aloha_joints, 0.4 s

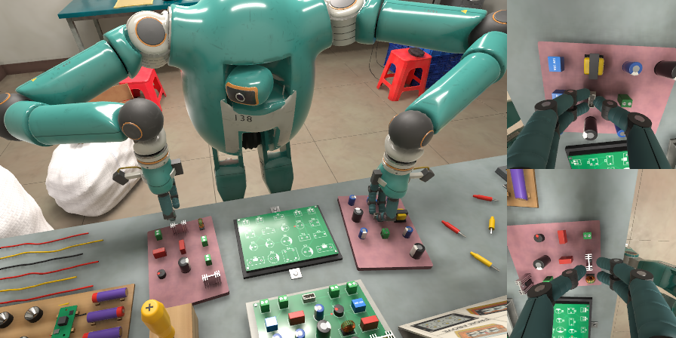R joints 56 71 -39 132 -98 99 64, 347 -246 92, -1 -1 -100, -100 -9 1, 14, tips 0 -16 145, 12 15 146, -12 15 146. L joints 86 71 -84 117 -97 72 55, 414 227 35, 0 0 -100, 98 -19 0, 4, tips 0 11 145, 12 -10 146, -12 -10 147. Torso joints 456. Base. Camera 808 -127 594, -73 11 -67, 19 98 -4
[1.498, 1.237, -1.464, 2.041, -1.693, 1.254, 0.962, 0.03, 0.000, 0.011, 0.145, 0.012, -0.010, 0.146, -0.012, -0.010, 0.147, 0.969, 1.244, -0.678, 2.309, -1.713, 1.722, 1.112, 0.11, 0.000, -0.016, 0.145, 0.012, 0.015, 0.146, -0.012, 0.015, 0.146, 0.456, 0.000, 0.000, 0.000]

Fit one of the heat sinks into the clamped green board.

[1.580, 1.189, -1.414, 2.092, -1.626, 1.351, 1.088, 0.00, 0.000, -0.004, 0.137, 0.012, 0.001, 0.141, -0.012, 0.003, 0.141, 0.968, 1.245, -0.678, 2.308, -1.713, 1.721, 1.110, 0.12, 0.000, -0.017, 0.145, 0.012, 0.015, 0.146, -0.012, 0.015, 0.146, 0.456, 0.000, 0.000, 0.000]
